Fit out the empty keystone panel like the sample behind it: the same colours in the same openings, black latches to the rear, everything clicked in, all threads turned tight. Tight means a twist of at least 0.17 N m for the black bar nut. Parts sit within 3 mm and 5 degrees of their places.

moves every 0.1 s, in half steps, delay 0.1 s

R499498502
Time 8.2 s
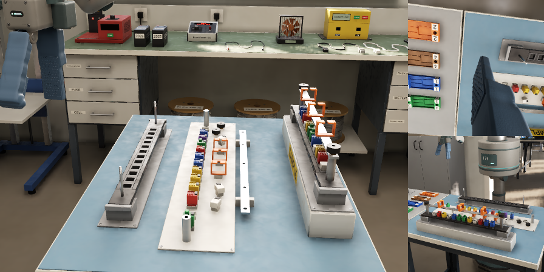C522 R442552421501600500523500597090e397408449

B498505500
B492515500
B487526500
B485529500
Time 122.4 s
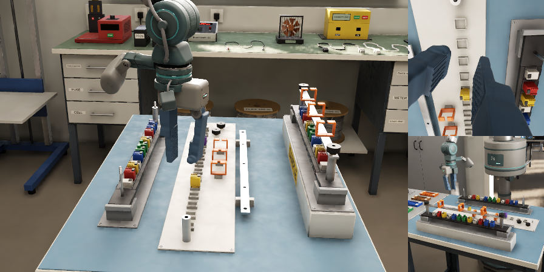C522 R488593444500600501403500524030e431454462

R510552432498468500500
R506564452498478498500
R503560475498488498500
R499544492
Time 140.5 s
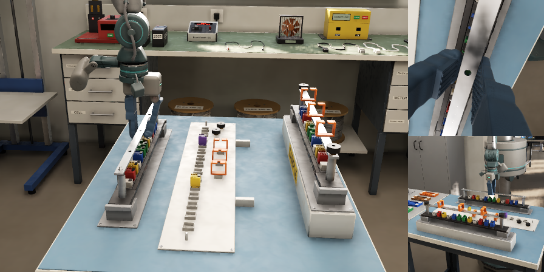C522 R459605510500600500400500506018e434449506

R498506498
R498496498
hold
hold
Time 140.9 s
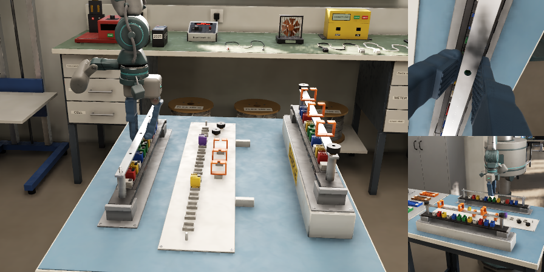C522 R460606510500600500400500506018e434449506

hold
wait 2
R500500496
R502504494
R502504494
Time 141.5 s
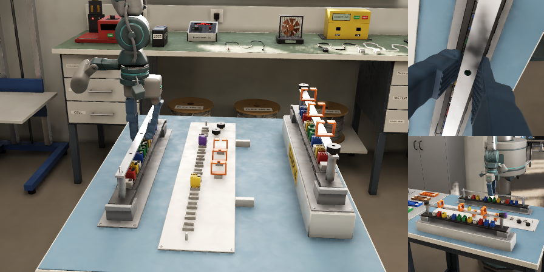C522 R460606510500600500400500506018e435450506

R500504496
R496504500
R490504505
R490504507
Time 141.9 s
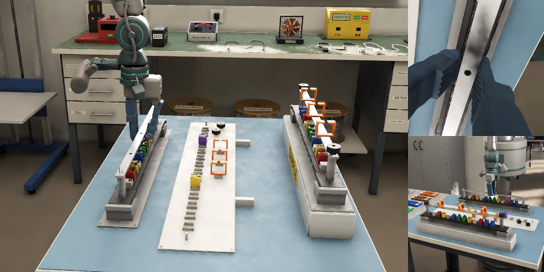C522 R460606510501600501400501506018e435450506

hold
R496504498
R498504496
hold
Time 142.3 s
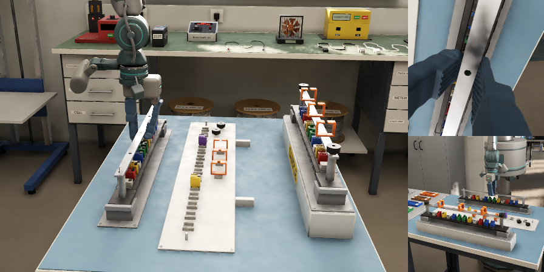C522 R460606510501600501400501506018e435450506

hold
R498500496498498500513
R498498496
R498498498500500500500
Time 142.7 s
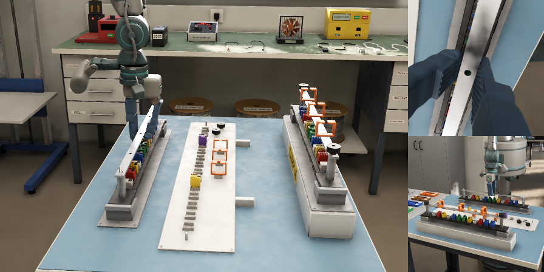C522 R460606510501600500400501505024e434450506

hold
hold
hold
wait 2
R496494498
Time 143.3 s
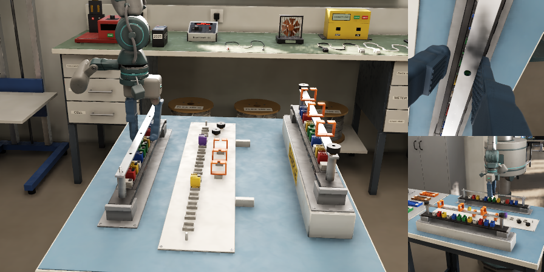C522 R460606510501600500400501506031e435450506

R496490498
R496468498
R500446502
R515434523500496500500
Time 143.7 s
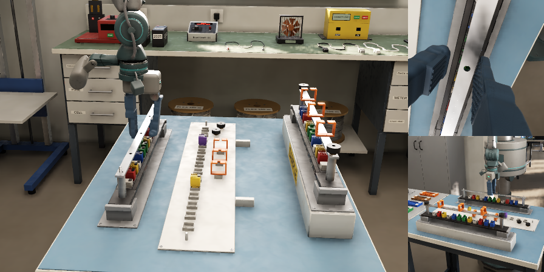C522 R460600510501600500400501506031e432444506

R535438546500492500506
R551456568500484500500
R560474578500476500500
R564488580500468500500
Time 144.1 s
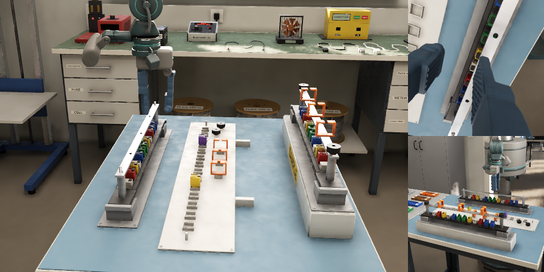C522 R471590526500600500400500491037e429440514

R562494579500462498500
R559496577500458498500
R560496577502456498500
R559498577502454499500
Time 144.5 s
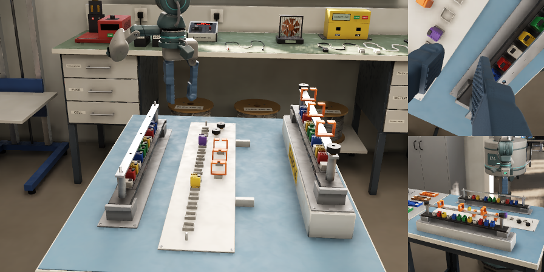C522 R483590541500600500406500465037e430448523

R559498577501454498500
R559498577501454498500
R558500576501454498500
R559508576501456498500
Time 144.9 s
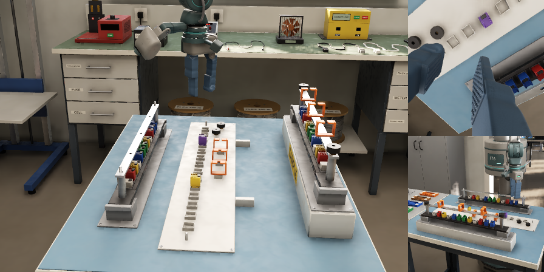C522 R498590560500600500427500432037e432460531

R557520575501460498500
R550544566501464499500
R542566554503468497500
R528580537502476496500
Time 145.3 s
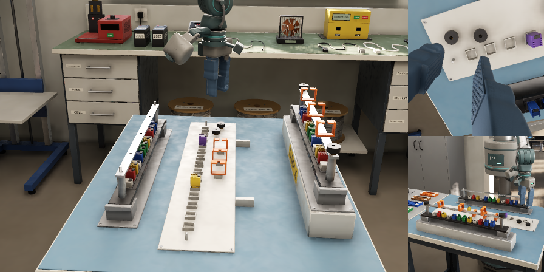C522 R507599572500600500445499416037e434485537

R518580519502484496500
R507566508501492497500
R501548502
R497524499
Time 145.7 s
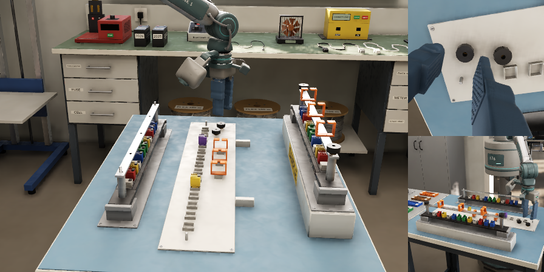C522 R510614576500600499452500412037e431511537

R495508496502500499500
hold
hold
R492510498e482554492
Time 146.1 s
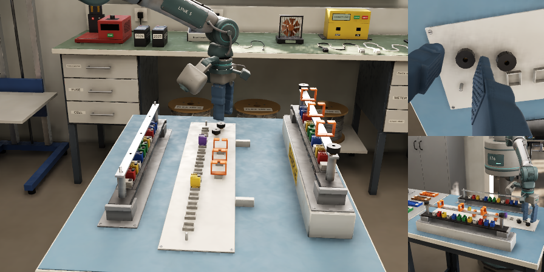C522 R511615576500600500452500412037e430516536

R489516497501500497500e487556493
Re495522498
R494494497
hold
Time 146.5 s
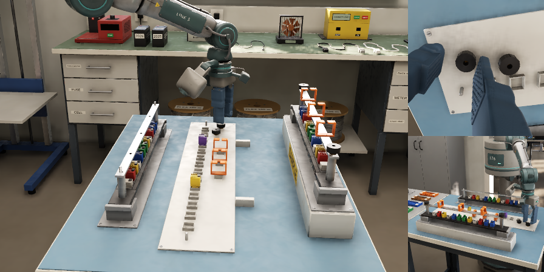C522 R510618576501600500452501412037e428522536

hold
hold
hold
Re505490502
R493492495e511472503
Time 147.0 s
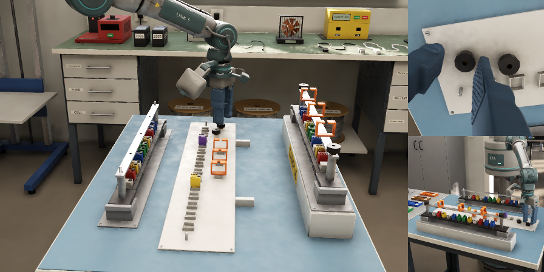C522 R510618576501600500452501412037e429521536

Re514466504
Re512470505
R491492496e512478505
Re509486504
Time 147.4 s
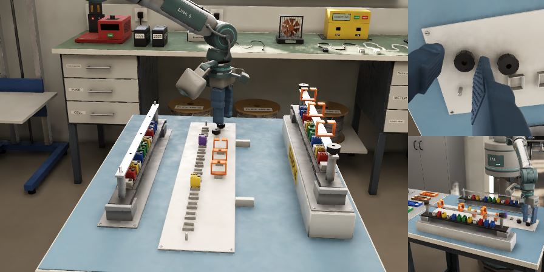C522 R510618576501600500452501412037e432512537

Re508494502
Re505500502
Re505504502
Re504508503
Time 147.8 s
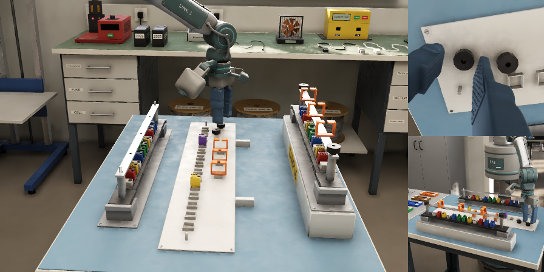C522 R510618575502600500452501412037e433508538

Re503512501
Re503512501
Re503514501
Re502514499
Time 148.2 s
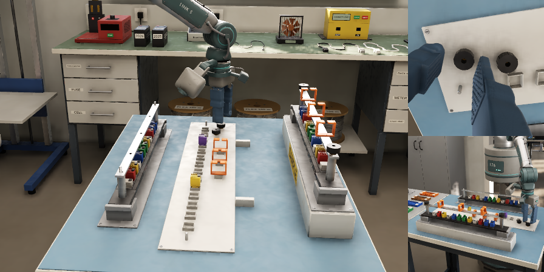C522 R510618575502600500452501412037e433507538

Re502514499
hold
hold
Re502516499
hold
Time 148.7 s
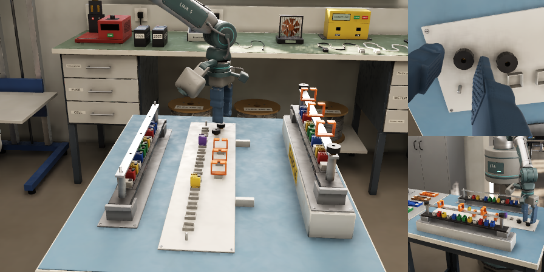C522 R510617575501600500452501412037e433507538

hold
hold
hold
hold
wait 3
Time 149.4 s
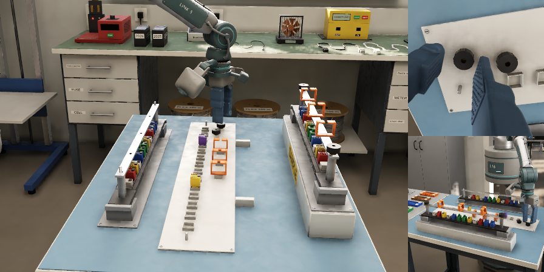C522 R510617575501600500452501412037e433507538

hold
hold
hold
hold
Re502514499
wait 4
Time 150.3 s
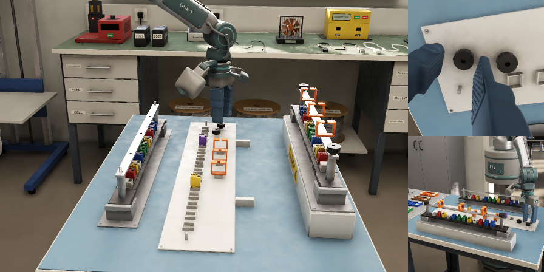C522 R510617575502600500452501412037e433507538

R497506499
R498516501
R496524500501500502500
R497522499
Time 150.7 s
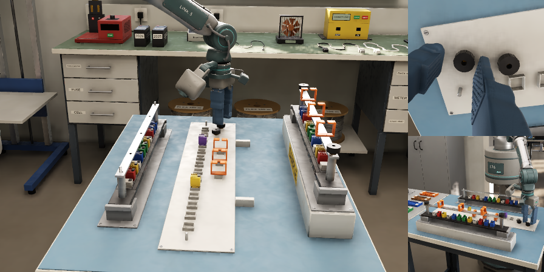C522 R510620576501600500452501412037e433512538

R497516499500500500500
R498506501
hold
hold
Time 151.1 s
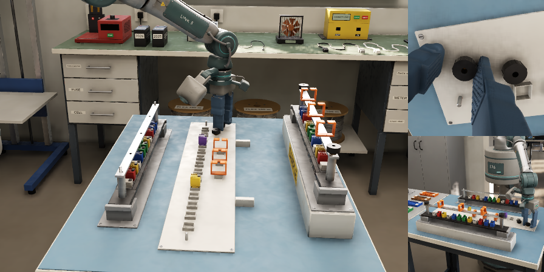C522 R510623576501600500452501412037e433518538

R495498498
R495498498500500500481
hold
hold
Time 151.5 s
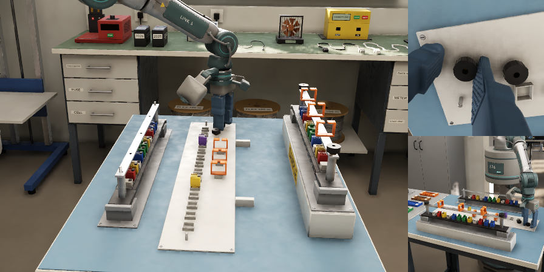C522 R510623576501600500452500412023e433518538

hold
hold
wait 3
R495474498502498499500
R492448498502494499500
